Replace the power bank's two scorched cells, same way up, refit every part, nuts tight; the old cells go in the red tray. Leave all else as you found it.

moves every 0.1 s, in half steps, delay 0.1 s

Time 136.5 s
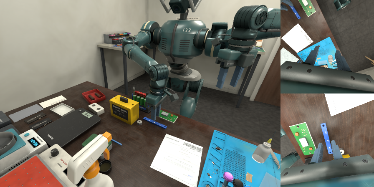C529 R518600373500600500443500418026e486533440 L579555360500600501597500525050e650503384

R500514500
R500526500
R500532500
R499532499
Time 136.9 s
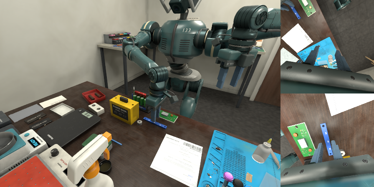C529 R518603373500600500443500418026e487535440 L579555360500600501597500525050e650503384

R499526501
R499516501
R500508500
hold
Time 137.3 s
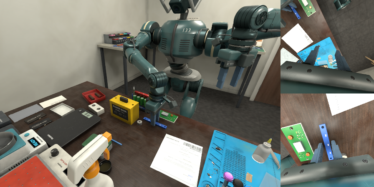C529 R517608373500600500443500418026e488538441 L579555360500600501597500525050e650503384

hold
hold
R500500500500500500482
hold
hold
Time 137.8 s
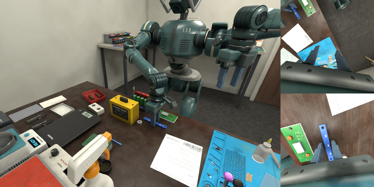C529 R518608373500600500443500418022e488538440 L579555360500600501597500525050e650503384

hold
hold
hold
R500490500
R499474501
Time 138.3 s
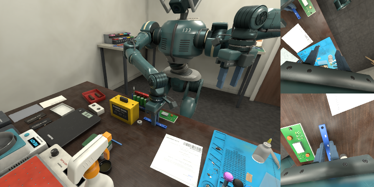C529 R518608373500600500443500418015e488538440 L579555360500600501597500525050e650503384

R496450507
R490428518
R481420535
R470422556
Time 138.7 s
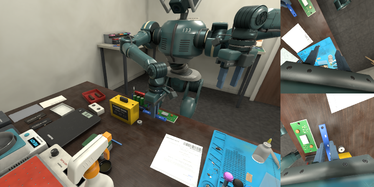C529 R516596376500600499443500418015e483532442 L579555360500600501597500525050e650503384

R462434573
R456450584
R454462585
R456468581
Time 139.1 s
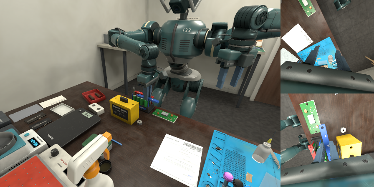C529 R508583391500600499443499418015e467523452 L579555360500600501597500525050e650503384

R466476566
R476486545503502500500
R487492527
hold
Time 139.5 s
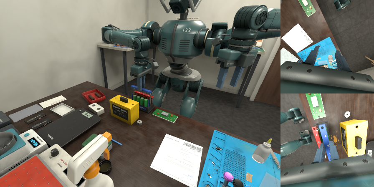C529 R501578404500600500442500418015e456520463 L579555360500600501597500525050e650503384

hold
hold
R500518500
R499534501
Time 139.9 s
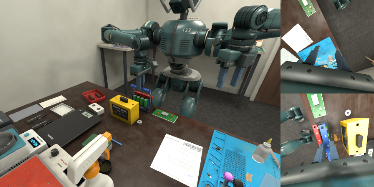C529 R501578404500600500442500418015e455520464 L579555360500600501597500525050e650503384

R500538500
R500536500
R500532500
R500530500
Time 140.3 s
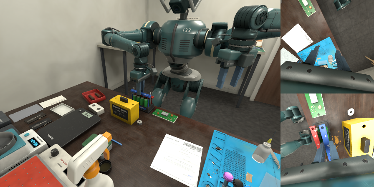C529 R501586404500600500442500419015e455524464 L579555360500600501597500525050e650503384

R500524500
R500518500
R500510500
hold
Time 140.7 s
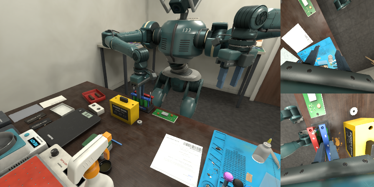C529 R501591404500600500442500419015e455526464 L579555360500600501597500525050e650503384

hold
R500502500500500500510
R500502500500500500507
hold
hold
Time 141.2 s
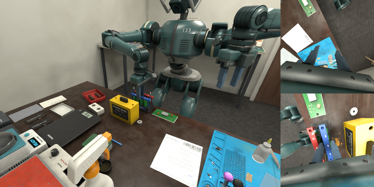C529 R501591404500600500442500419022e455527464 L579555360500600501597500525050e650503384

R500488500
R500466500
R510442493e504464496
R529428484
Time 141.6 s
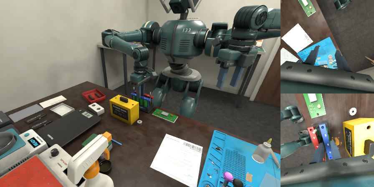C529 R501588404500600500442500419022e455525464 L579555360500600501597500525050e650503384

R553438469500498500540 L500500500
R580468454500498500540
R596502444500500500540
R602534444
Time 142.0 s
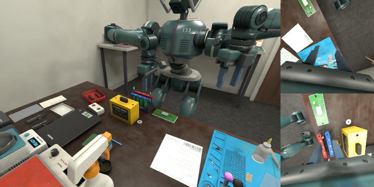C529 R514576396500600500443500418041e467519451 L579555360500600500597500525050e650503384

R585562452
R562584466
R537584478
R516568490
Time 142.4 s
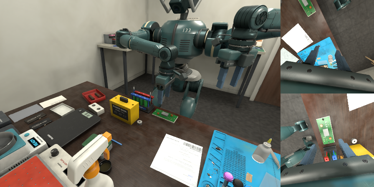C529 R530588388500600501442501418068e479525443 L579555360500600500597500525050e650503384

R503540497
R500518500
hold
hold
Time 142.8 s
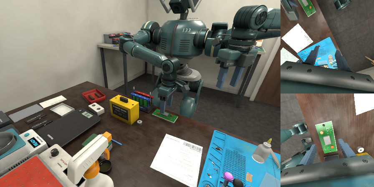C529 R532598387500600500442500418068e482531442 L579555360500600501597500525050e650503384

hold
R500516500
R500534500500498500500
R499542501
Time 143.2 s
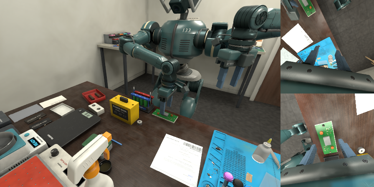C529 R532600387500600500442500418068e482531442 L579555360500600501597500525050e650503384

R500538500
R500532500
R500520500
R500510500
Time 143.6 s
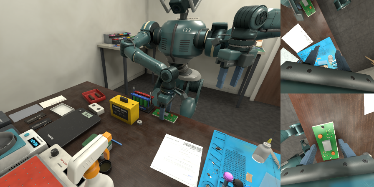C529 R532608387500600500443500418068e483536442 L579555360500600501597500525050e650503384

hold
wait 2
R500500500500500500478
hold
hold
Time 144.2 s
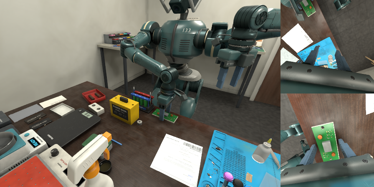C529 R532608387500600500443500418068e484536442 L579555360500600501597500525050e650503384

hold
hold
hold
R500488500
R500468500
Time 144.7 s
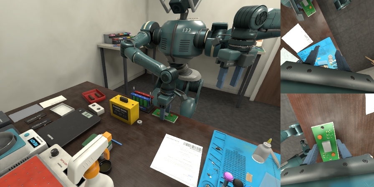C529 R532608387500600500443500418055e484536442 L579555360500600501597500525050e650503384

R499440501
R497412503
R491392505
R484384510
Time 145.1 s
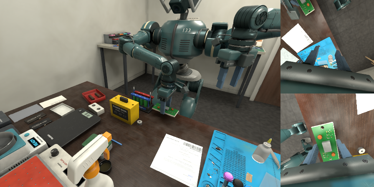C529 R532596387500600500443500418055e481530442 L579555360500600501597500525050e650503384

R473392518500502500500
R461406529
R445442538
R428484549
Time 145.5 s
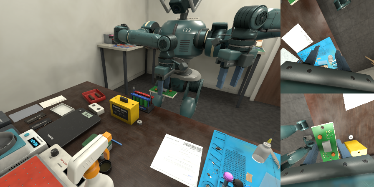C529 R526573391500600499443500418055e474518447 L579555360500600501597500525050e650503384

R421518556
R421534556
R434534547
R453526534
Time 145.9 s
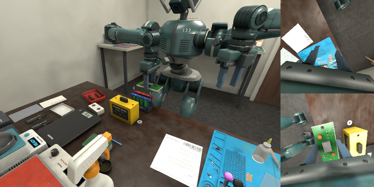C529 R510574402500600499443499418055e459518459 L579555360500600501597500525050e650503384

R474516519
R490506507
hold
hold
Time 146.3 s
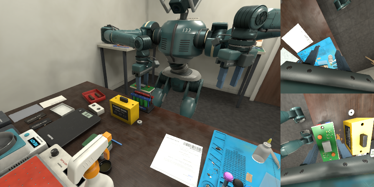C529 R503578407500600499443500418055e454520465 L579555360500600501597500525050e650503384

hold
R501500501
R498504504
R498506504
R499508501
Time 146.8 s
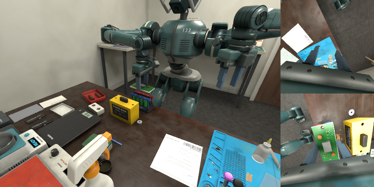C529 R503578407500600499442500418055e454521465 L579555360500600501597500525050e650503384

R500510500
R500510500
R500510500
R500510500
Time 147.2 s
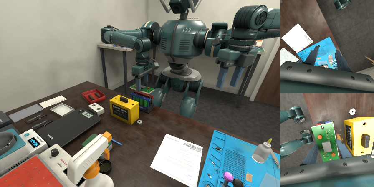C529 R503581408500600499442500418055e454522465 L579555360500600501597500525050e650503384

R500506500
R500502500
hold
hold
R500502500
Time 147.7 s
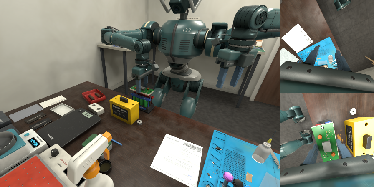C529 R503582408500600499442500418055e454522465 L579555360500600501597500525050e650503384

R500506500501500501500
R500508500
R501510501
R500508500
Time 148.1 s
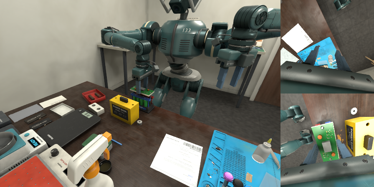C529 R503584408500600500442500418055e454523465 L579555360500600501597500525050e650503384

R500506500
R500506500
R500506500
R500508500e500498500
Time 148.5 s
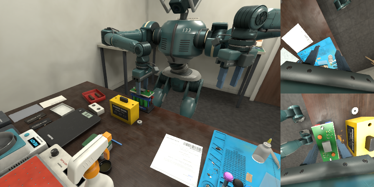C529 R503585408500600500442500418055e454524465 L579555360500600501597500525050e650503384

R500510500e500498500
R500510500
R500510500
R500510500
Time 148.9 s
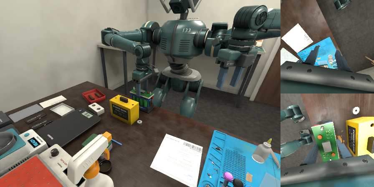C529 R503587408499600500442500418055e454524465 L579555360500600501597500525050e650503384

R500510500
R500508500
hold
hold
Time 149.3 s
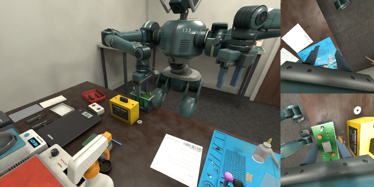C529 R503589408500600500442500418055e454525464 L579555360500600501597500525050e650503384

R499502501500500500510
hold
hold
hold
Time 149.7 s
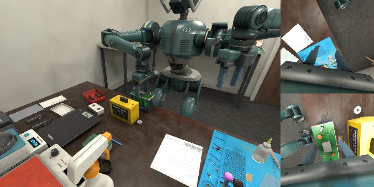C529 R503589408500600500442500418065e454525465 L579555360500600501597500525050e650503384

R501496499
R500480500
R499460499
R490442490
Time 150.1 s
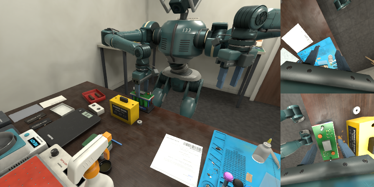C529 R502586408500600500442500418065e454524465 L579555360500600501597500525050e650503384

R476434475500500500465
R454446452
R435468435
R425488428
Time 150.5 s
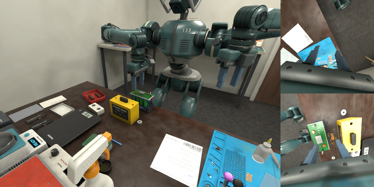C529 R493574398500600500442500418044e455519463 L579555360500600501597500525050e650503384

R431500431
R447506448
R465504464
R482502481
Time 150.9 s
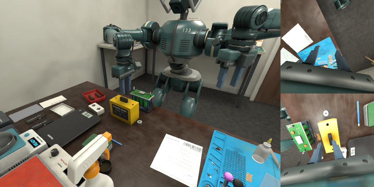C529 R482574388500600500442501418030e459519460 L579555360500600501597500525050e650503384

hold
hold
hold
R501518501
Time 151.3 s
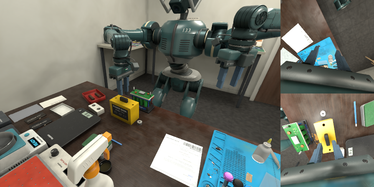C529 R481574386500600500443500418030e460520458 L579555360500600501597500525050e650503384

R501536501
R500544503
R499540501
R500532500
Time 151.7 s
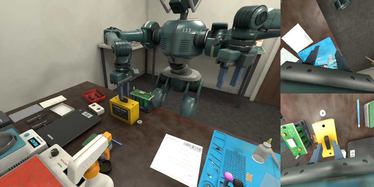C529 R481581386500600500442500418030e459523458 L579555360500600501597500525050e650503384

R500522500
R500510500
hold
hold
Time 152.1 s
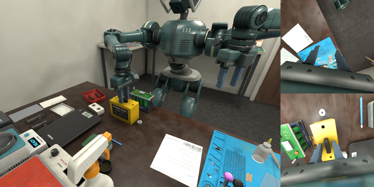C529 R481585386500600500442500418030e459525458 L579555360500600501597500525050e650503384

R500500500500502500477
hold
hold
hold
hold
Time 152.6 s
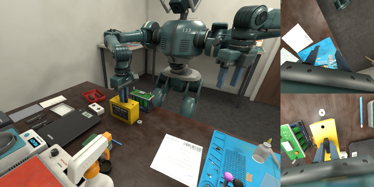C529 R481585386500600500442500419014e459525458 L579555360500600501597500525050e650503384

hold
R500496500
R501480501
R506460503
R508432506
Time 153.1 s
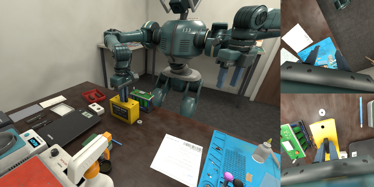C529 R481584386500600500442500419013e459524459 L579555360500600501597500525050e650503384

R511410509
R514402512
R514410512
R510430507
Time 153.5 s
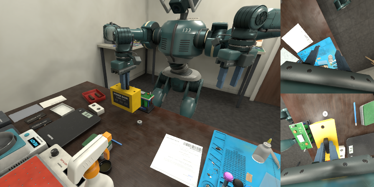C529 R484564389500600500442500419013e459514460 L579555360500600501597500525050e650503384

R507456504
R504478502
hold
hold
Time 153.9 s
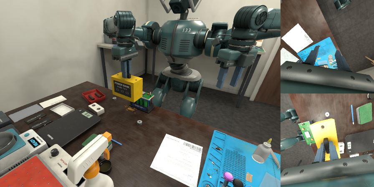C529 R485556390500600500442500419013e460511460 L579555360500600501597500525050e650503384

hold
hold
R511488512
R525474526e494478514
R541454543
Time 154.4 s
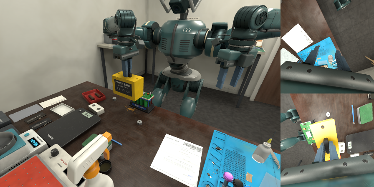C529 R487554391500600500442500419013e460510460 L579555360500600501597500525050e650503384

R551446553
R555450558
R554468556
R541508543
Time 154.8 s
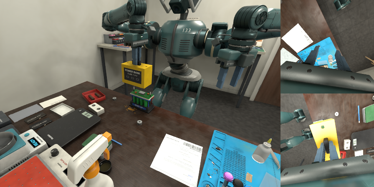C529 R498544403500600500442499419013e458504465 L579555360500600501597500525050e650503384

R526544527
R512568513
R504574504
R500562500
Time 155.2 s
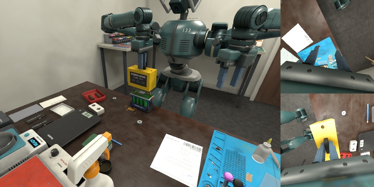C529 R503554408500600500442500419013e456507466 L579555360500600501597500525050e650503384

R500544500
R500534500
R500532500
R500532500
